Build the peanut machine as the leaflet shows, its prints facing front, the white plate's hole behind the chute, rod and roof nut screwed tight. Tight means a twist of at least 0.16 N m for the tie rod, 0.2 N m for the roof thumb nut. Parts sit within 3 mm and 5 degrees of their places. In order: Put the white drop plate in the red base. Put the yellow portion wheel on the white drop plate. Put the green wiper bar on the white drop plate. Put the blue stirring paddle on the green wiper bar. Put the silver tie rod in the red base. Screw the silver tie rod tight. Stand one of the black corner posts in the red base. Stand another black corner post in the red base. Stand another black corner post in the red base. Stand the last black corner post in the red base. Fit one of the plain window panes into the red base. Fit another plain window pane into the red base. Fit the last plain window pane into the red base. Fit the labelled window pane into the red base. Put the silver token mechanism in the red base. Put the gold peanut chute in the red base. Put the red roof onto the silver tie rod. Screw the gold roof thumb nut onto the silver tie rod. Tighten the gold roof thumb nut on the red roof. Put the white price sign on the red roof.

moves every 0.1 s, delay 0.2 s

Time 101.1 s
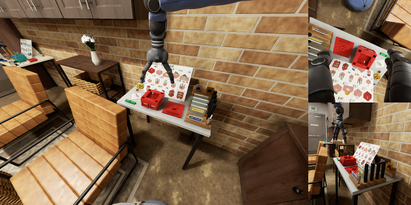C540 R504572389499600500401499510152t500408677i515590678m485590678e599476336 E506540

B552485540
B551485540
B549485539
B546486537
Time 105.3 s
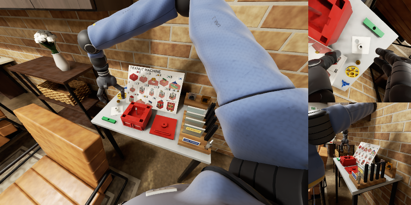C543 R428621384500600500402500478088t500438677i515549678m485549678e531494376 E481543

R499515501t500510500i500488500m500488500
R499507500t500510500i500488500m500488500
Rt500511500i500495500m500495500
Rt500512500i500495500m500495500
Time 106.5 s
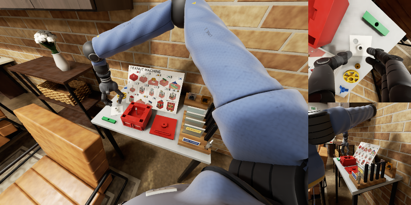C543 R428627385500600500402500479039t500469676i515530678m485530678e530501379 E481543

R499498498
R499498498
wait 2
R499509497
R499520495501499500500
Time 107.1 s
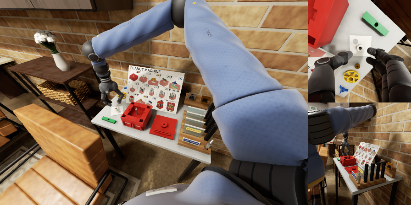C543 R428627384500600500402500479039t500469676i515530678m485530678e530501379 E481543

R500523496
R500520497500499501500
R500518497e498513504
R500514499
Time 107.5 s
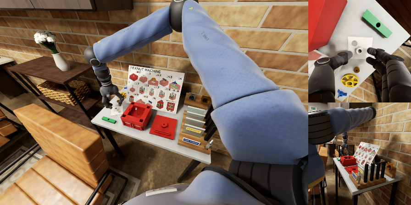C543 R428635383500600500403500478039t500469676i515531678m485531678e528507381 E481543

R499506498
R500501498
R500499499
hold
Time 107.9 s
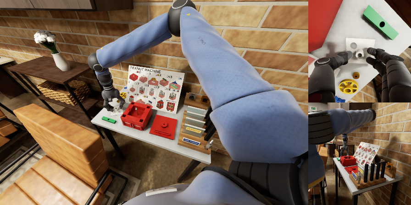C543 R428640383499600500403499477039t500469676i515531678m485531678e528509382 E481543

Rt500503500i500497500m500497500
Rt500511500i500489500m500489500
Rt500511500
Rt500511500i500489500m500489500
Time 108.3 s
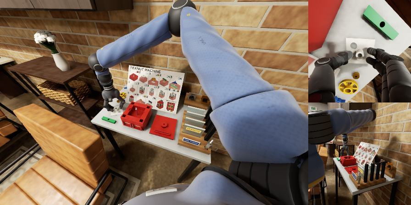C543 R428640383499600500403499477027t500475676i515525678m485525678e528509382 E481543

Rt500501500i500499500m500499500
Rt500506498i500496499m500496499
Rt500509496i500494497m500493497
Rt500506498i500496499m500495499
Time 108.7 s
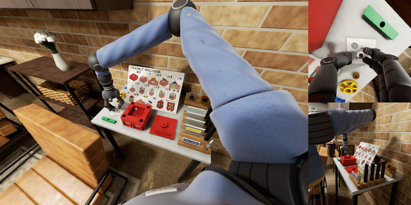C543 R428640383499600500403499477016t500481676i515519678m485520678e528509382 E481543

Rt500505499i500496499m500495499
Rt500506498i500495499m500494498
Rt500508497i500494498m500493498
hold
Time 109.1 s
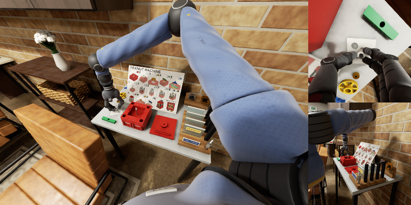C543 R428640383499600500403499477013t500482676i515517677m485518677e528509382 E481543

R500497498t500509497i500494498m500493498
R501488498500501499500m500492498
R503477497500503500500i500493498m500492497
R506465493500507500500t500509496m500491497e513482496
R511457491500510500500t500510496i500492498e517477494
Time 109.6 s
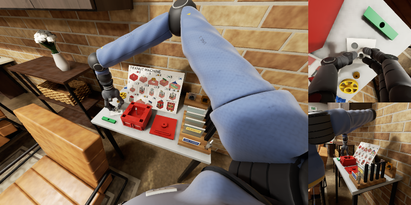C543 R429636382499600500402499479012t500483676i515517677m485518678e530507381 E481543

R517454489500513500500t500511496m500490497e522477494
R521455487500514500500t500512495i500491497m500489496e527479494
R529461484500514499500i500490496e532482495
R535468482500514499500t500513495e537486496
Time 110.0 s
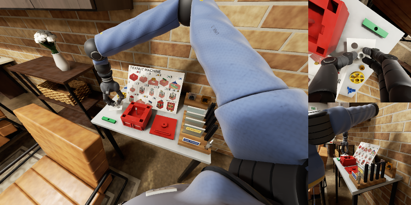C543 R435619379499600500400499495012t500483676i515517678m485518678e540496379 E481543

R540474481500514500500e540479491
R544480480499513500500e541474487
R544485480499511499500e541482489
R542489481499510499500e541493493
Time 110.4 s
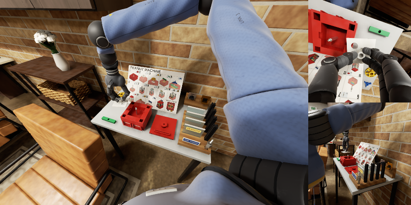C543 R451606371498600501401498516011t500483676i515517677m485518678e558486374 E481543

R536493483499509499500
R529497487499507499500
R516505492499504499500
R504511496
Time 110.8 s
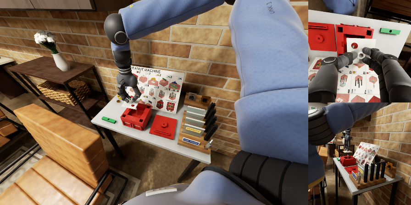C543 R468602365498600501405498530011t500483676i515517677m485518678e573484372 E481543

R499509498
hold
hold
hold
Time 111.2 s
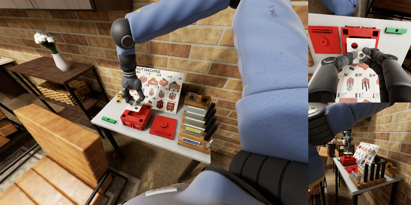C543 R470606363499600500405499532011t500483676i515517677m485518678e574486373 E481543

hold
hold
R500502498501501500500
R502505498501501501500
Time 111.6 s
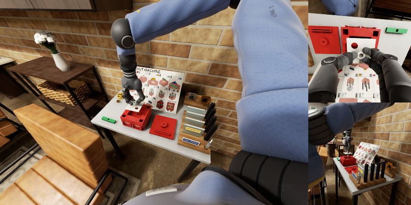C543 R470606363499600500405499532011t500483676i515517677m485518678e574486373 E481543

R502506498501501501500
R501507498501501501500
R500508498e501505502
R499507498
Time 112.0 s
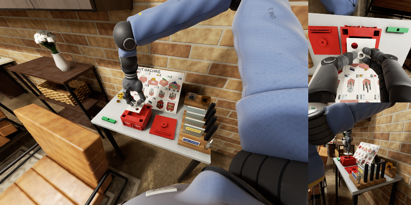C543 R471609363498600502406498534011t500483676i515517677m485518678e575488374 E481543

R499504498
hold
hold
R499498499
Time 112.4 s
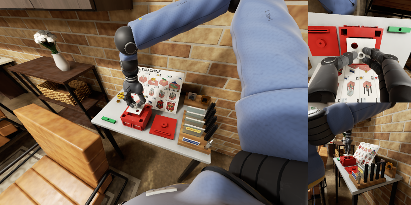C543 R471612363498600502406497534011t500483676i515517677m485518678e574489375 E481543

hold
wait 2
R499500499
R499502499
R499503499
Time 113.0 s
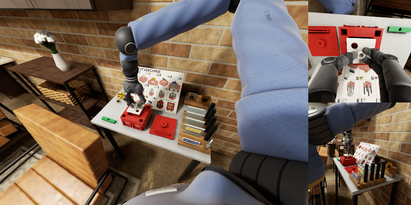C543 R471612363498600502406497534011t500483676i515517677m485518678e574489375 E481543

R499503499
R500503499
R500503498
hold
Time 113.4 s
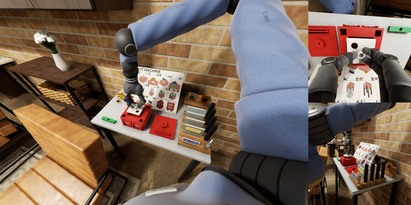C543 R471613363498600502406497534011t500483676i515517677m485518678e574490375 E481543

hold
hold
R499508499
R499517499
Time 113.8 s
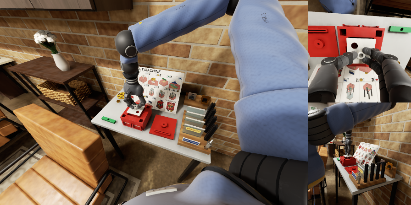C543 R471614363498600502406497534011t500483676i515517677m485518678e574491376 E481543

R500521499e497513507
R500520499e497512506
R499517499e498513506
R499513499e499511505
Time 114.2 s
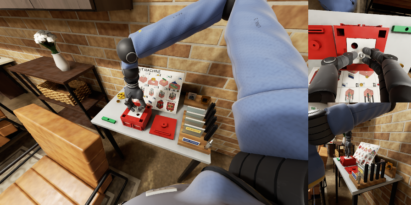C543 R471623363498600502406497534011t500483676i515517677m485518678e571496378 E481543

R500509499
R500507498
hold
R499501499
